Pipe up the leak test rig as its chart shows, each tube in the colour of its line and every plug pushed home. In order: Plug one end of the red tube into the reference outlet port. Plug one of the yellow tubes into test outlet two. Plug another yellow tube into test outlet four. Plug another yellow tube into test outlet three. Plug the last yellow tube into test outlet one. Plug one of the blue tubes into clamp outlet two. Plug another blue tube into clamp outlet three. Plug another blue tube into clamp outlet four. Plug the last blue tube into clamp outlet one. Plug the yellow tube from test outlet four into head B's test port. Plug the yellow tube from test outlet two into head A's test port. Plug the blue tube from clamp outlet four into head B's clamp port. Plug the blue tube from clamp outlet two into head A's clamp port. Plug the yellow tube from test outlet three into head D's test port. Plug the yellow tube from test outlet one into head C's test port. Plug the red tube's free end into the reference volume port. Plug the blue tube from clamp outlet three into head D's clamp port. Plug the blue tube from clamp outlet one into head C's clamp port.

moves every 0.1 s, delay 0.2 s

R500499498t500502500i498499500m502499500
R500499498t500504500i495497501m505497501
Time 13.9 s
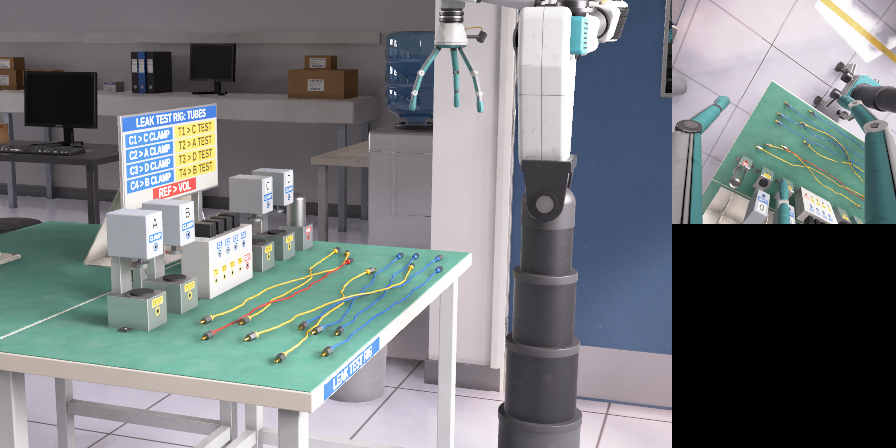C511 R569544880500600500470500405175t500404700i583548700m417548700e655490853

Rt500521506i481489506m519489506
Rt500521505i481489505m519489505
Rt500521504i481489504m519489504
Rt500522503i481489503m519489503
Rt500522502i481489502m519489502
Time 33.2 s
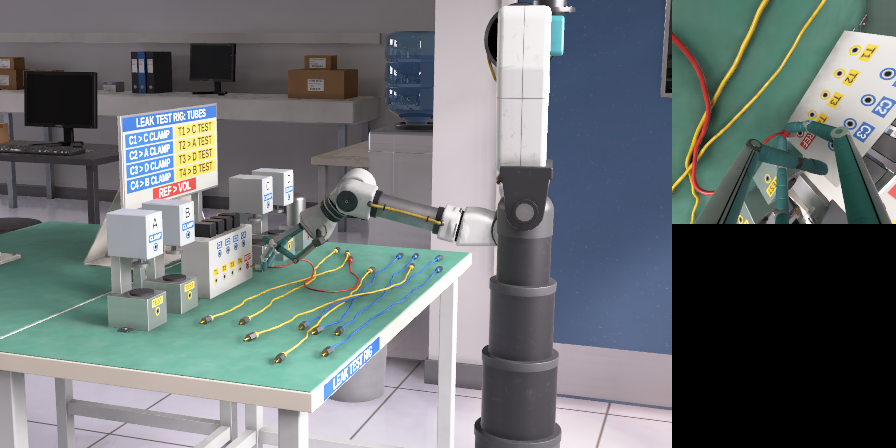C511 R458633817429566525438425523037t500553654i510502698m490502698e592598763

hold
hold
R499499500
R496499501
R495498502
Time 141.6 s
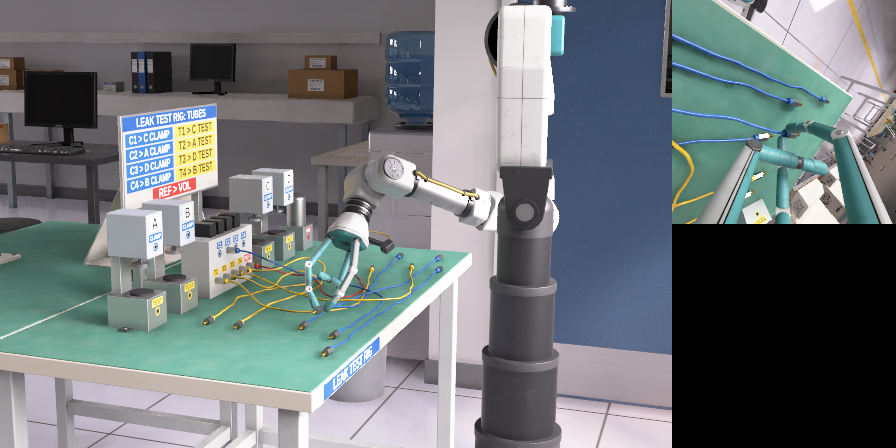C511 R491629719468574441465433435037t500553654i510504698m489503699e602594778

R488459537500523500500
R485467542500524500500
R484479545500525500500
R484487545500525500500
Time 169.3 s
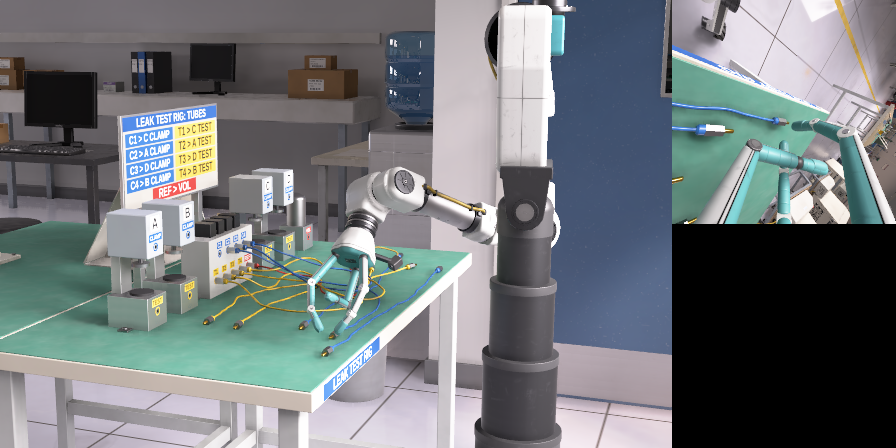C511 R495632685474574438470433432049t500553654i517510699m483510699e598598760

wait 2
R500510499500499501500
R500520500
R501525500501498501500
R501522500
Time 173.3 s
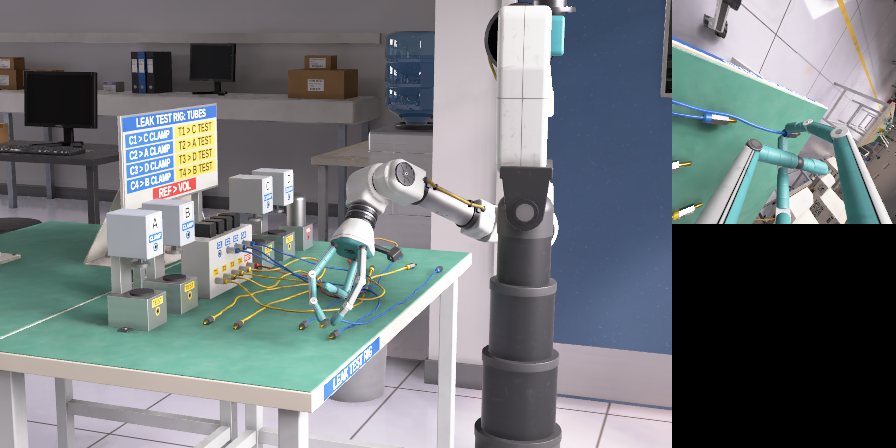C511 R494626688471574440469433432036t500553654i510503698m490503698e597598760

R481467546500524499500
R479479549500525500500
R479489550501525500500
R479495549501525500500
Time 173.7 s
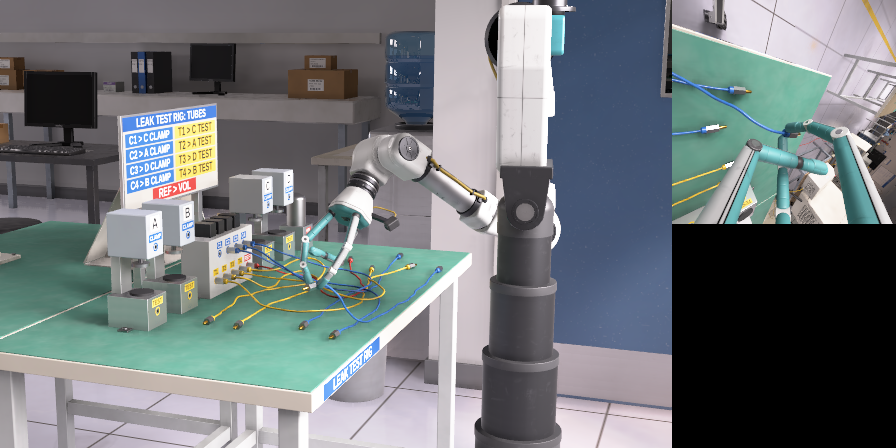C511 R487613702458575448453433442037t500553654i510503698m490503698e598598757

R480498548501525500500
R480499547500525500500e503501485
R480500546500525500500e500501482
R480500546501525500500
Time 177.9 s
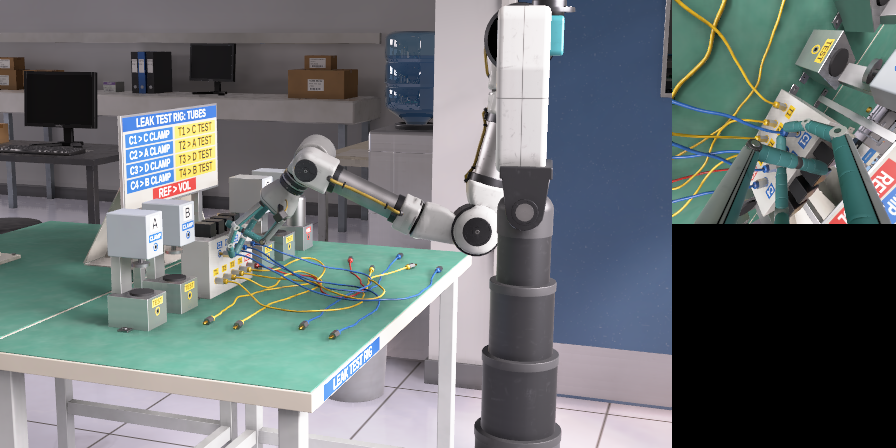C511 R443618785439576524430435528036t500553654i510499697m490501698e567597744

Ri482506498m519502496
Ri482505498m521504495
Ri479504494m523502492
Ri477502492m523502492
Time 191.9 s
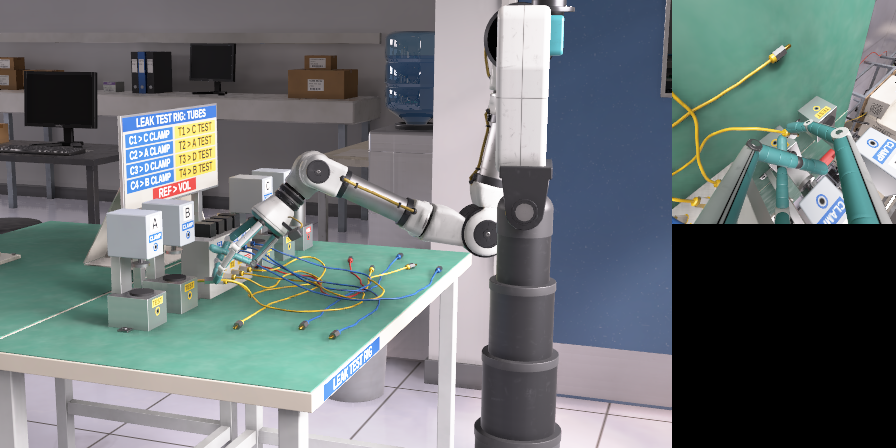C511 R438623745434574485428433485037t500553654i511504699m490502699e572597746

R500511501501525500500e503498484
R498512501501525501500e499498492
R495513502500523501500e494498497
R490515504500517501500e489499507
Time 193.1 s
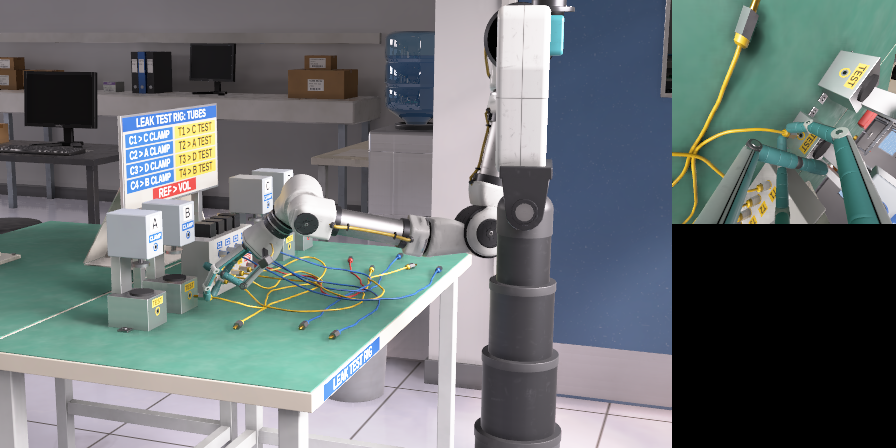C511 R434633751435574520430432522037t500553654i511504699m490502699e570596737

R495499500
R495498501
R496498501
R496498501
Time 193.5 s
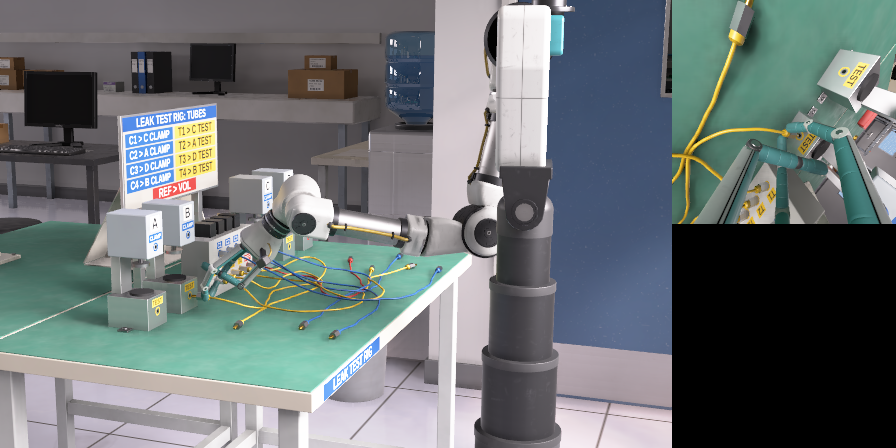C511 R433633751435574520430432522037t500553654i511504699m490502699e569596737

R496498501
R496498500
R497498500
R497498500
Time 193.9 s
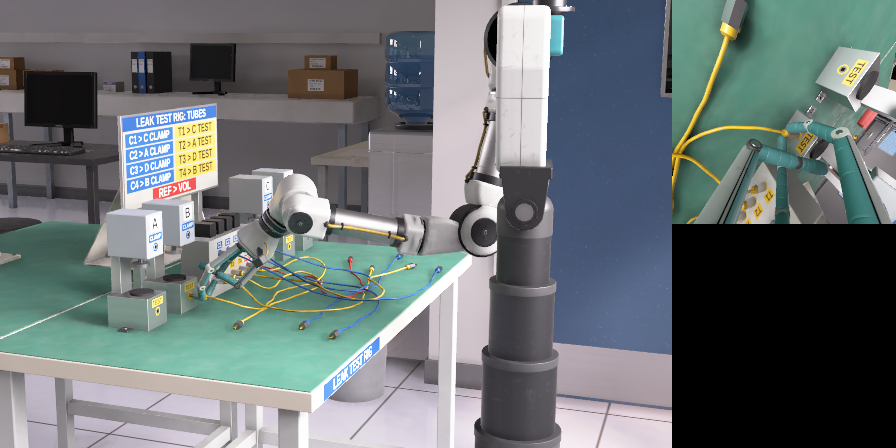C511 R431633752435574520430432522037t500553654i511504698m490502699e567596737

hold
R498498500
hold
hold
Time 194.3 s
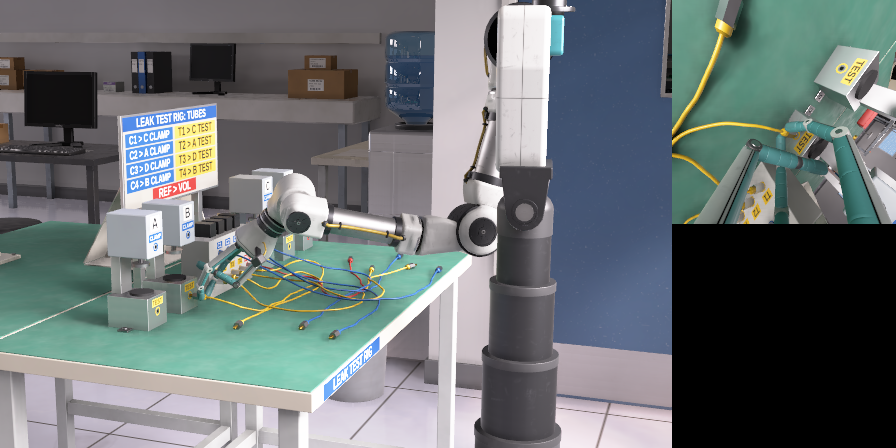C511 R430633752435574520430432522036t500553654i511502698m490500698e566595737

hold
Ri484498497m516501496
Ri482501496m521503495
Ri480504495m522503494
Ri477502493m523502492
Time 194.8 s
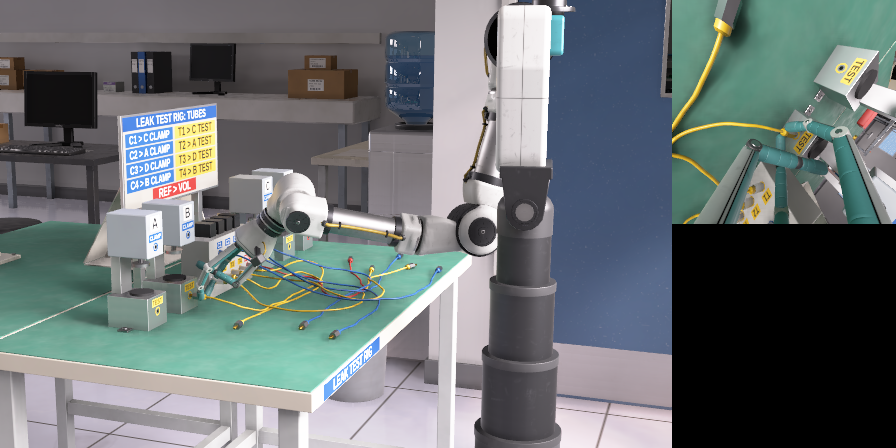C511 R430633752435574520430432522036t500553654i511502698m491499698e566595737

Ri477502492m523502492
Ri477502492m523502492
hold
hold
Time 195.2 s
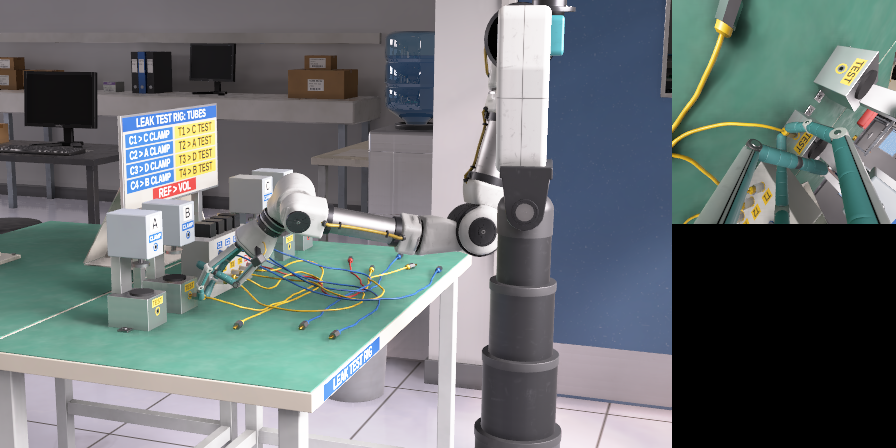C511 R430633752435574520430432522035t500553654i510503699m492500698e566595737

hold
R499499502
hold
R497498504
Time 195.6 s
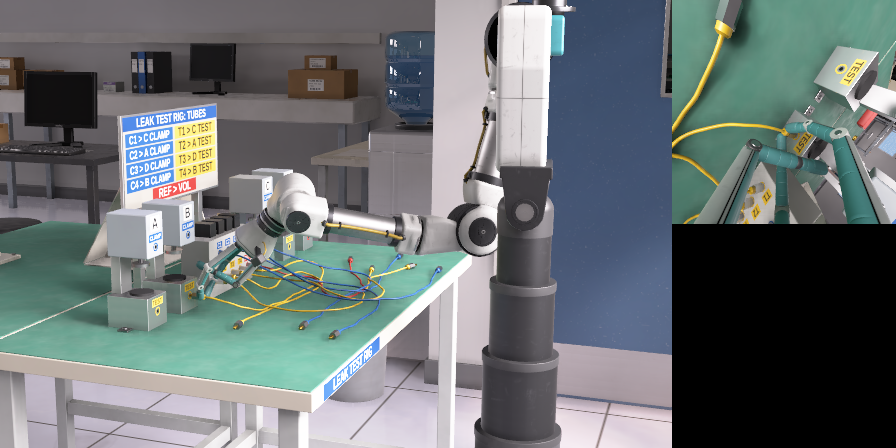C511 R430633752435574520430433522035t500553654i510503699m492500698e566595737

R494497504
R492497505
R491497505i487496497m507500498
R489497506i482498495m512502496
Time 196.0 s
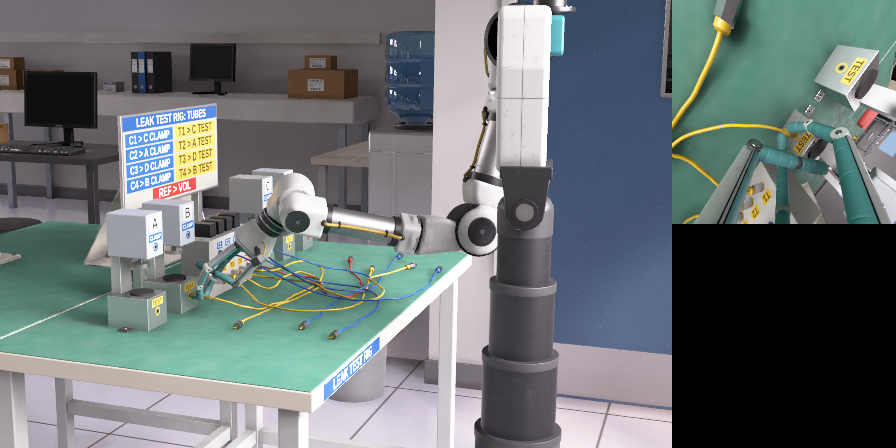C511 R430633752435574519429433522034t500553654i511503699m494500698e566595738

R489497506i479503495m517506495
R489497505i478503493m520504494
R490497505i477503493m521504494
R490497504i477503493m520504495
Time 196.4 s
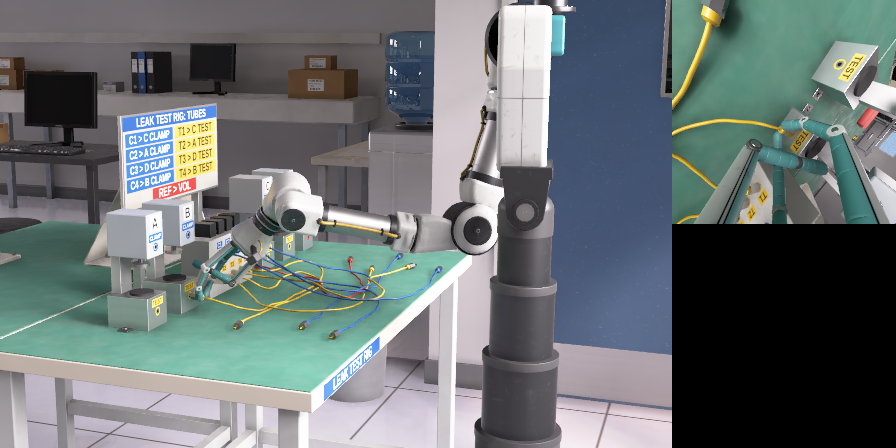C511 R428633753436574519429433522037t500553654i511495697m493494696e564595738

hold
hold
hold
R493498503
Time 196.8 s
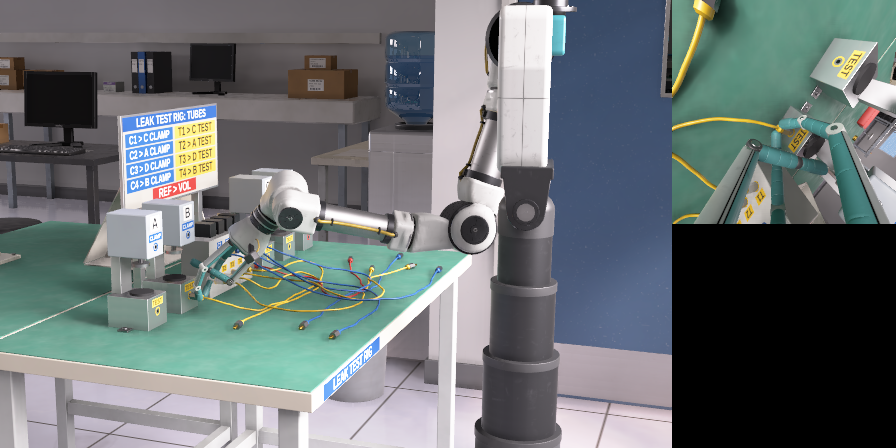C511 R427632754436574519429433522040t500553654i511491696m494490695e562594739

R493497504
R491496504
R489496505
hold
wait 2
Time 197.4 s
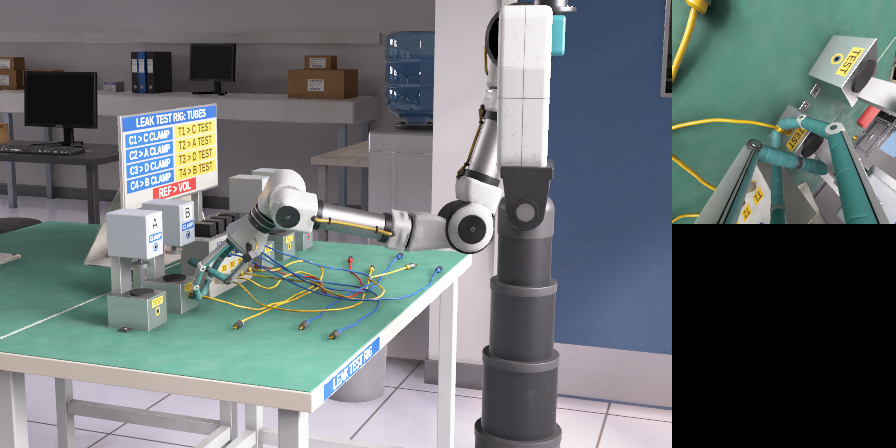C511 R426632754436574519429433522041t500553654i511490696m494489695e561594739

R497499501
R502500499
R505501498
R507501497
R505500498
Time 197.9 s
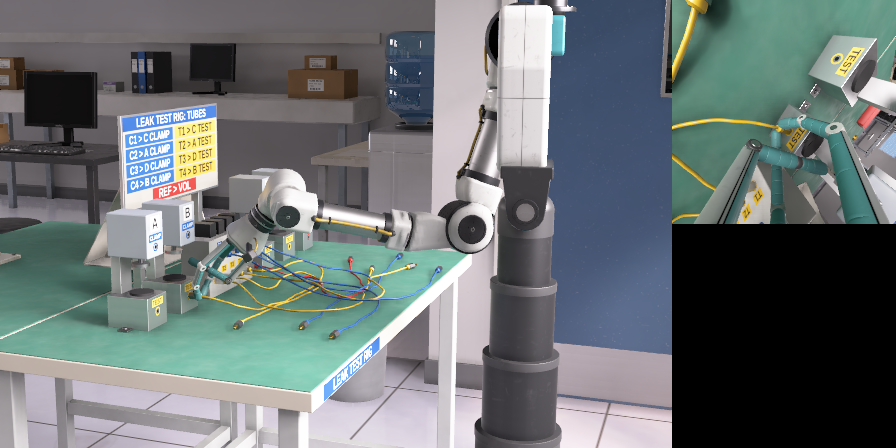C511 R426632754436574519429433522040t500553654i511491696m494490695e561594739

hold
hold
hold
Ri510505500m491505500
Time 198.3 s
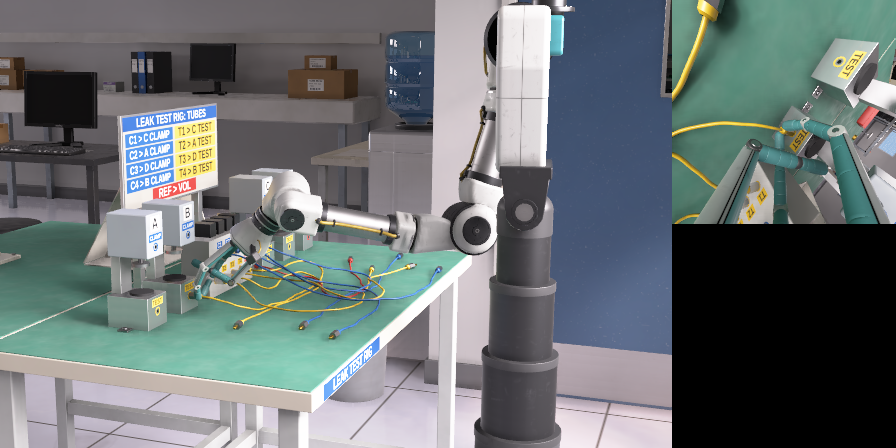C511 R428632754435574519430433522035t500553654i511498698m493496698e564595738

Ri508504498m493504498
Rm493504498
Ri507506500m490507500
Ri501506502m495507502
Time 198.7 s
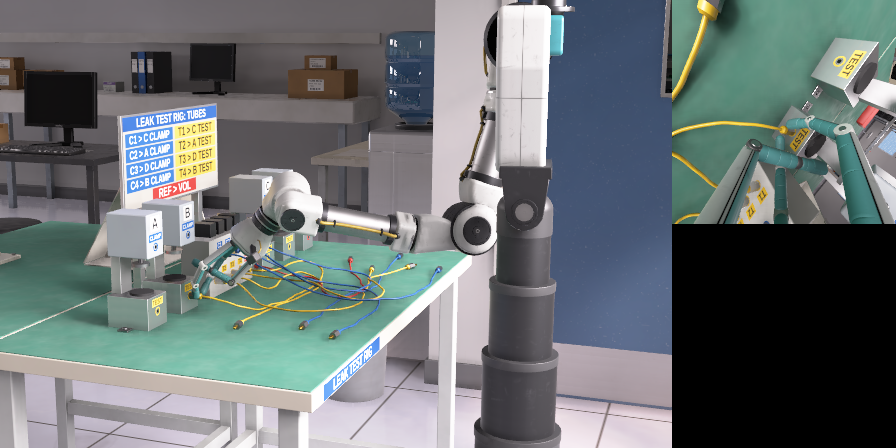C511 R428632754435574520430432522043t500553654i518502697m487500696e564595738

Ri499506503m498507503
Ri497503502
Ri497502501
Rm501501501
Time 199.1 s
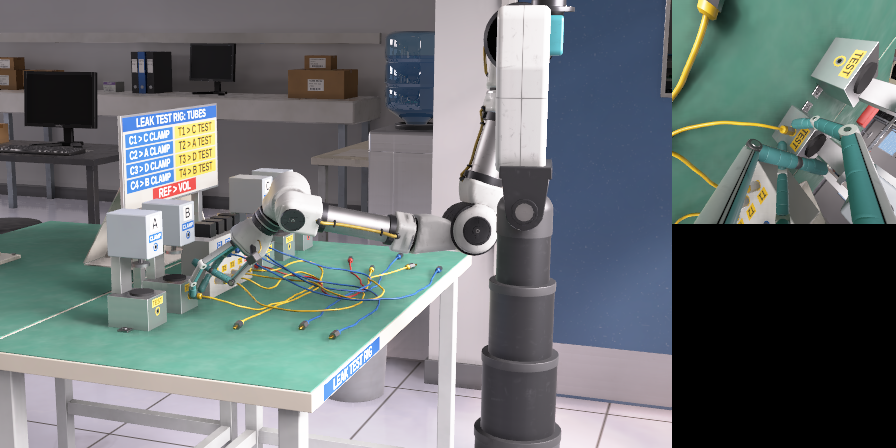C511 R428632754435574520430432522050t500553654i520509699m482508699e564595738

hold
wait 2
R510490494
R519482489500499500500
R524479485500494500500
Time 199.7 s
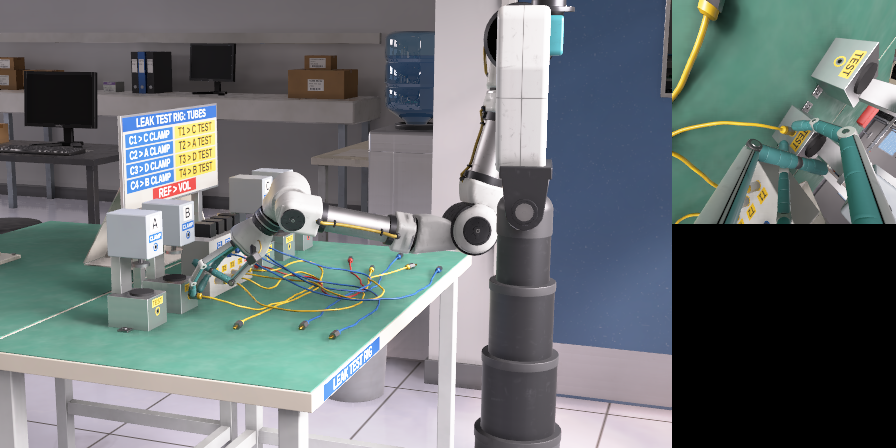C511 R428632754435574520430432522049t500553654i517510699m483510700e564595738

R523482484500487500500
R519488486501480500500
R515491488500476500500e516506536
R513494489500475500500e512505541
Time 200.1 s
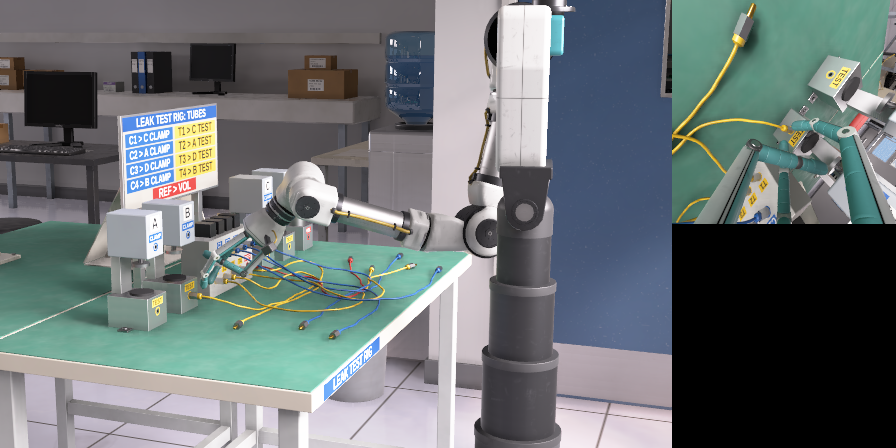C511 R434627750434574516429432518049t500553654i517510699m483510700e569596738

R511494490500474500500
R510496490500474499500
R509496490500474499500
R509497490500474499500
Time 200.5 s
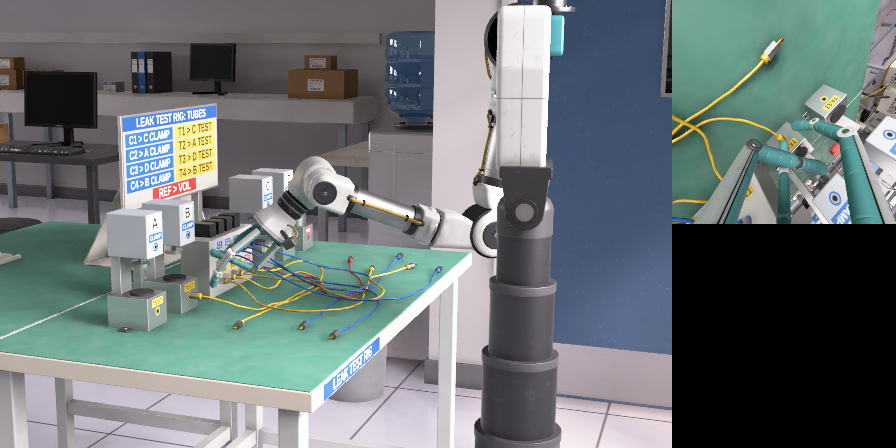C511 R439625745432574496427432495049t500553654i517510699m483510700e574598749

R508497490500474500500
R508498491499474500500
R508498491499474500500
R507498491500474500500
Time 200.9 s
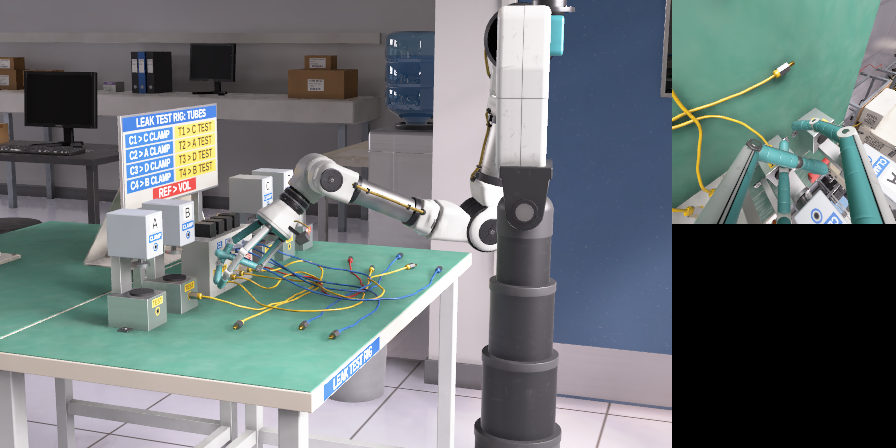C511 R442624740437574477431433474049t500553654i517510699m483510700e575597764

R507498490500474500500
R507498490500474500500
R507498490500475499500
R507499489500475499500
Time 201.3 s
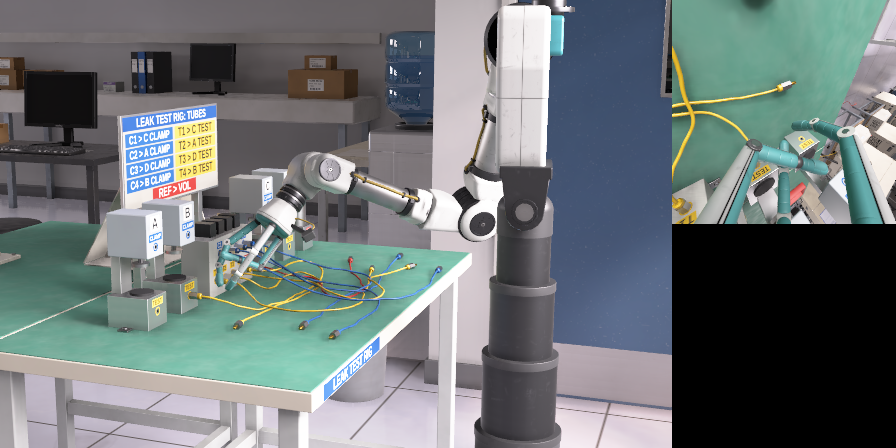C511 R445624736446574460441433455049t500553654i517510699m483510700e572594777

R507500488500474499500e478486522
R507500488500474500500
R506501488500474500500
R505505489500474500500
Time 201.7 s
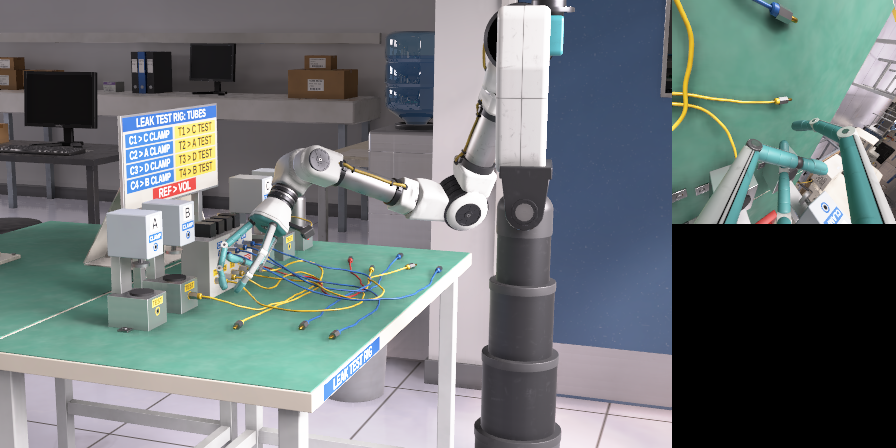C511 R448624732461575446456433440049t500553654i517510699m483510700e566589786

R505511490500475500500
R503517493500481500500
R502519495500488500500
R502515497
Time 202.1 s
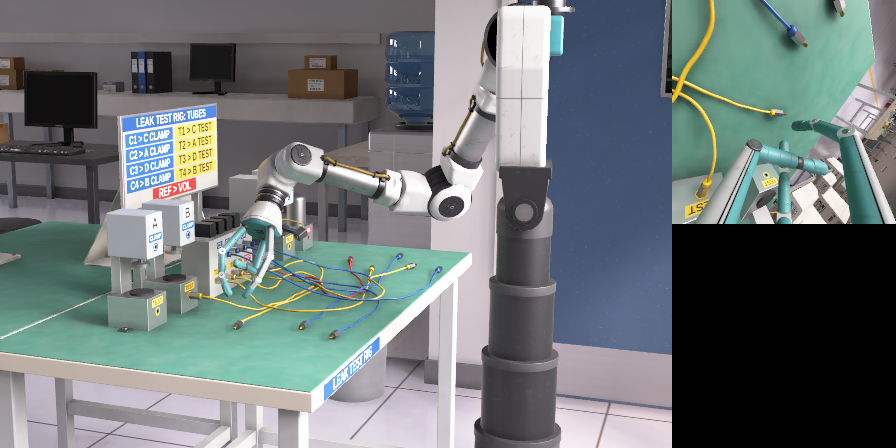C511 R450627728477575437475433430049t500553654i517510699m483510700e558585790

hold
hold
hold
hold
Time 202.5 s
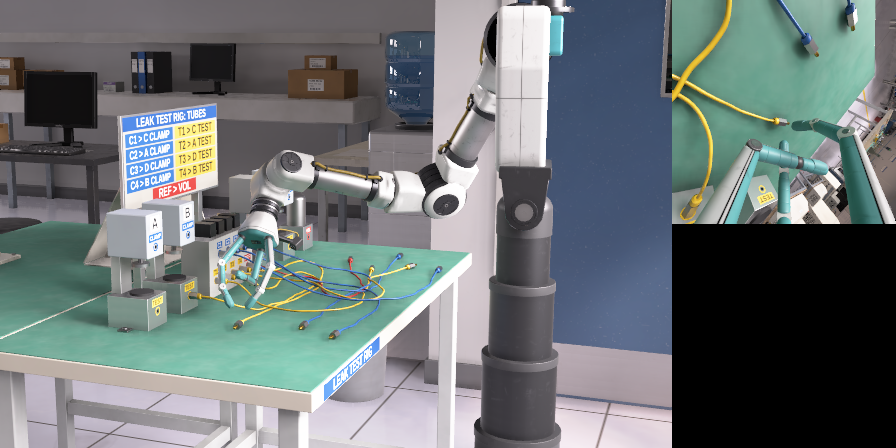C511 R451632728482574436481433428049t500553654i517510699m483510700e555584790

R501510499
R500521499500499499500
R500525500
R500521500
R501513500500499500500
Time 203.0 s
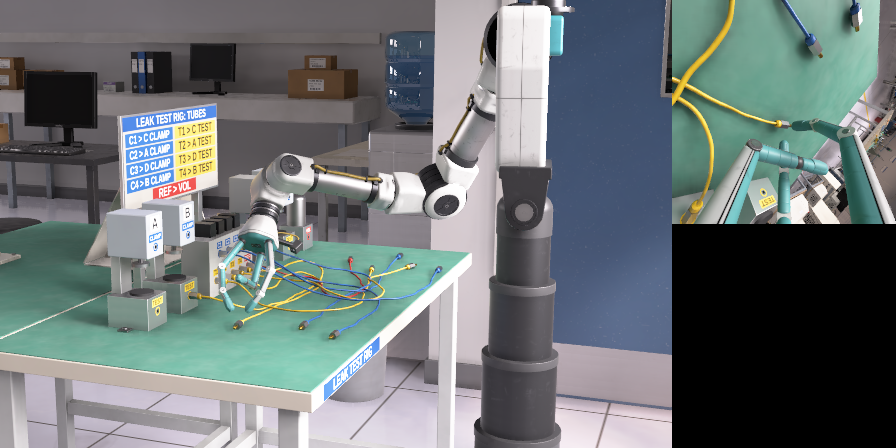C511 R451635728482575436481433428049t500553654i517510699m483510700e555584790

hold
hold
hold
hold
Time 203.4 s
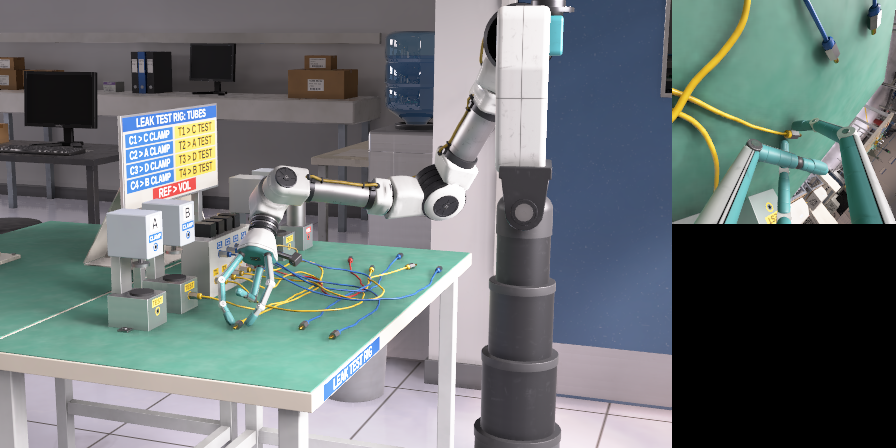C511 R451640728484574435481433428049t500553654i517510699m483510700e554584789

Ri491495498m509495498
hold
Ri492495498m509495498
Ri492495498m509494497
Rm509493497
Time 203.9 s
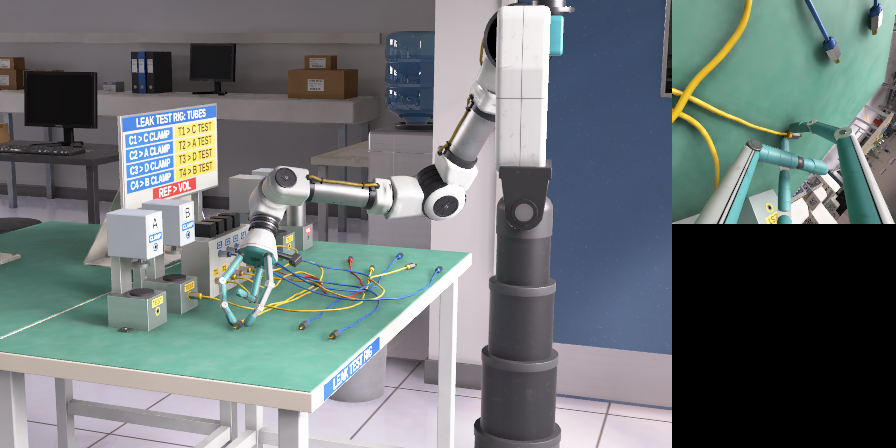C511 R451640728484574435481433428041t500553654i511507698m488507699e554584789

Rm508494497
Ri492497498m508496497
hold
hold
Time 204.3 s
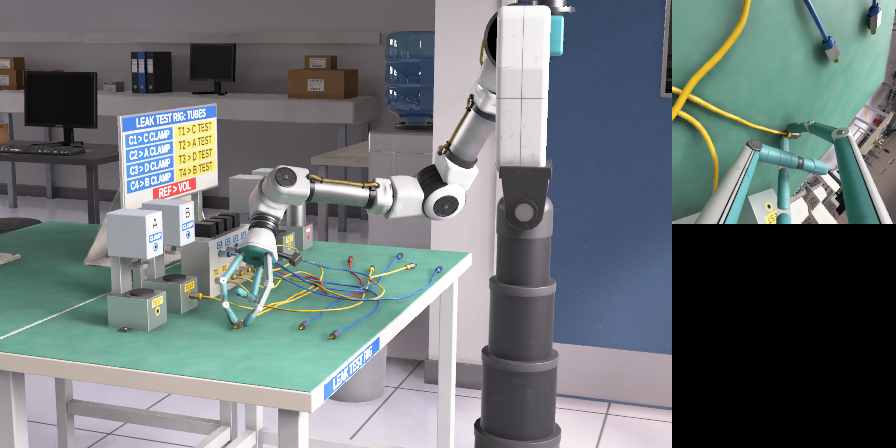C511 R451640728484574435481433428038t500553654i511505699m490505699e554584789

R501500500m507497498
R501499500
R501497499
R500494499
R500488499
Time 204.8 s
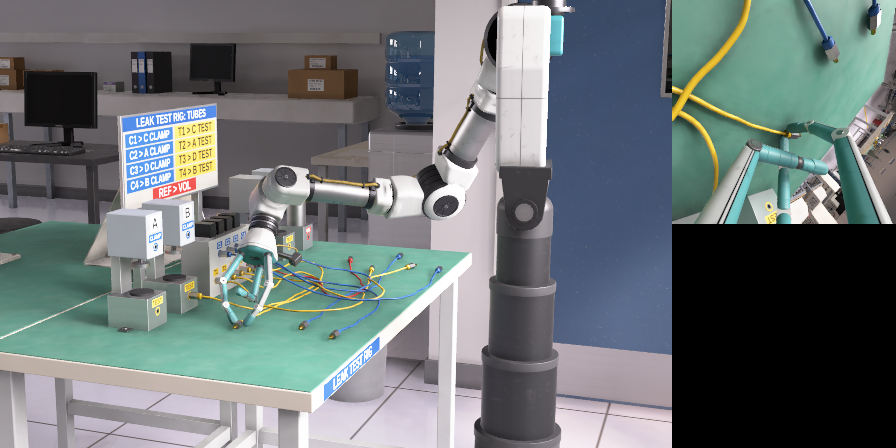C511 R451640728484574435481433428038t500553654i511505699m490505699e554584789

R500482499
R501477499
R501476499
R501481498
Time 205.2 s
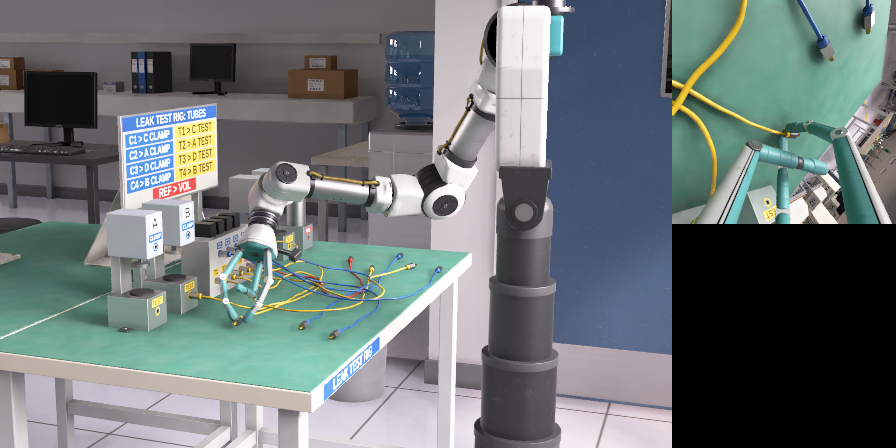C511 R451637728484574435481433428037t500553654i510503699m489503699e554584790

hold
hold
hold
hold
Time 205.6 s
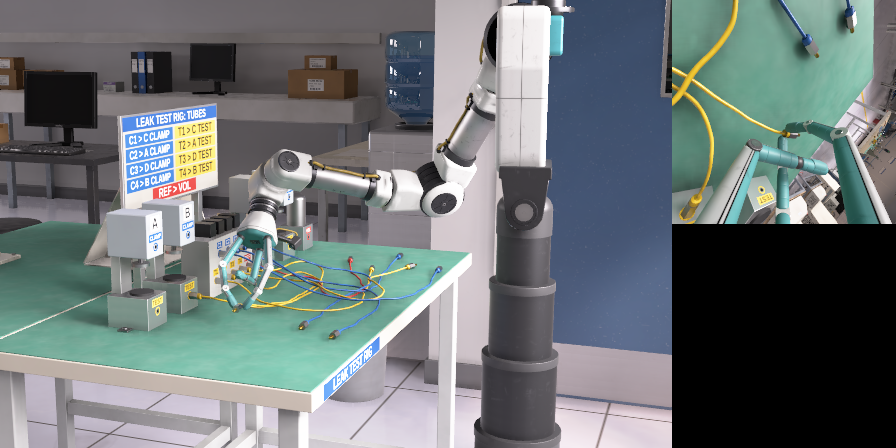C511 R451631728484574435481433428037t500553654i510503699m489503699e553583791

R498492497500506500500
R496485495500512500500e510507494
R494481494500519500500e515511490
R493481493500522500500e518513486
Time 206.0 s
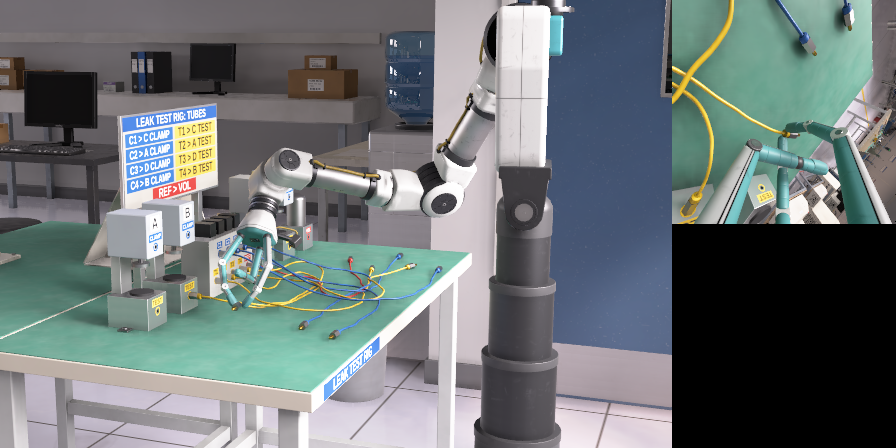C511 R450630728482574436479433429037t500553654i510503699m489503699e554583791

R492483492500524500500
R492486492501525500500
R492488491501525500500
R491490491501525501500
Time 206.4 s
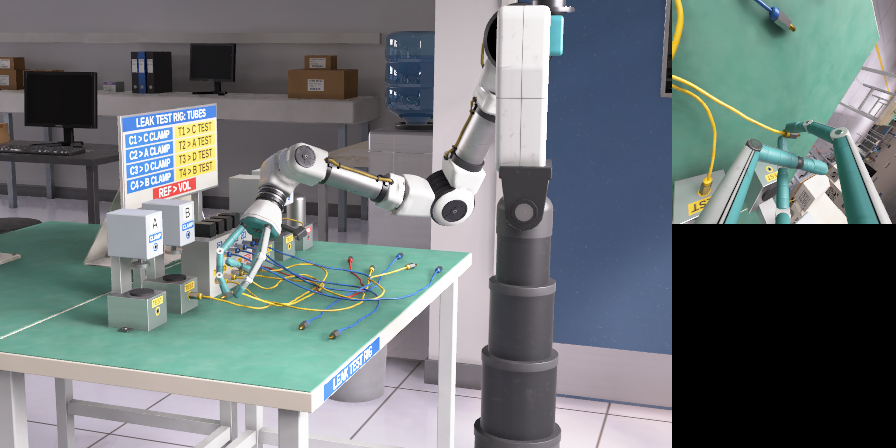C511 R447625726467575442462434436037t500553654i510503699m489503699e559587787

R490492490500525501500
R490494490500525500500
R489495490500525500500
R490497490500525500500
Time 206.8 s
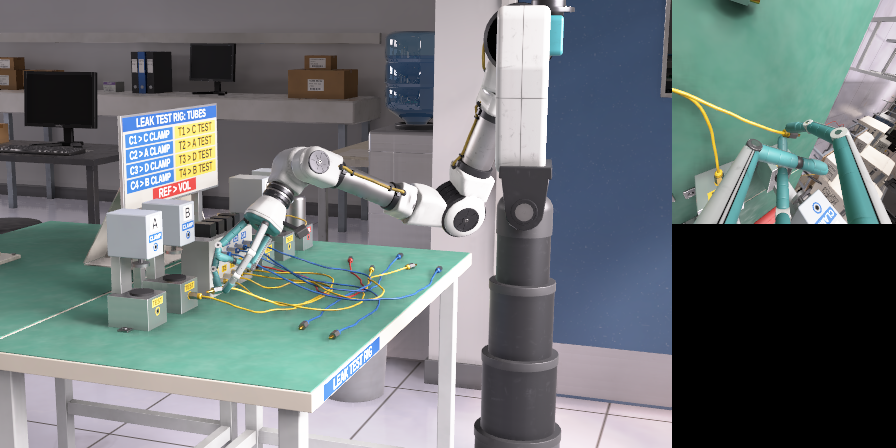C511 R443622724452575454445434449037t500553654i510503699m489503699e563592778

R489498490501525500500
R489499490501525500500
R489500489501525500500
R488501489501525500500
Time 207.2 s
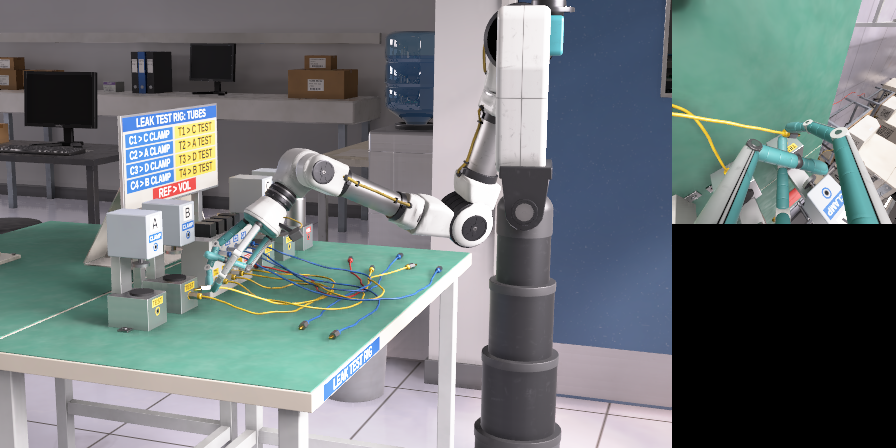C511 R438621723442575469433434466037t500553654i510503699m489503699e565595765

R489503489501526500500
R488504489501526500500
R489506489501525501500
R489508490501525501500
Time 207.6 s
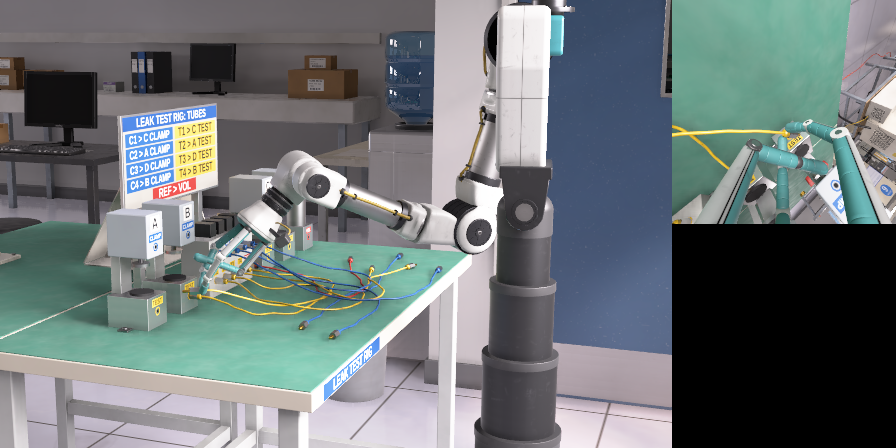C511 R434622721436576487425435486037t500553654i510503699m489503699e564596750

R491511491500525500500e490493470
R491513492500525500500e485492478
R489515494500525500500e480491487
R487517496501523500500e476490491
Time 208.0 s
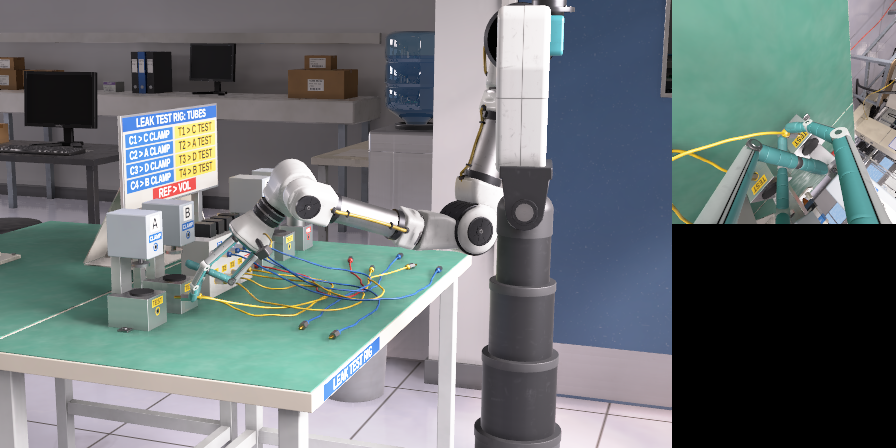C511 R430625719435576506424435508037t500553654i510503699m489503699e562594736

R484516499501516501500e476490496
R483516503e480492501
R487510503
R494505502499501500500
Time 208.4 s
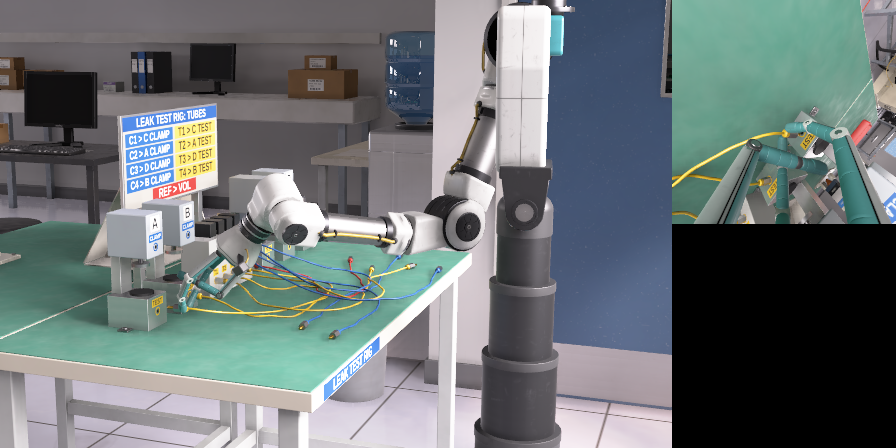C511 R425631719438576522428435525037t500553654i510503699m489504699e555591732

hold
hold
hold
R498499500
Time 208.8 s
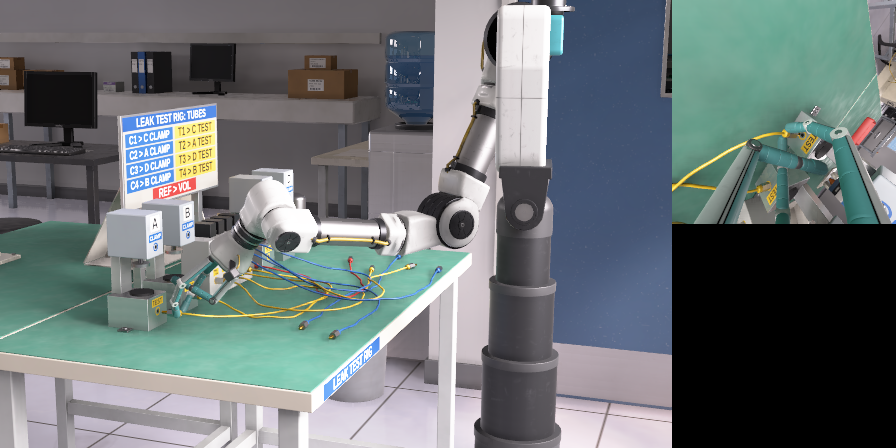C511 R423633720439576522429435526037t500553654i510503699m489504699e552590733

R496499501
R494498502
R495498501
R495498501
R496498501
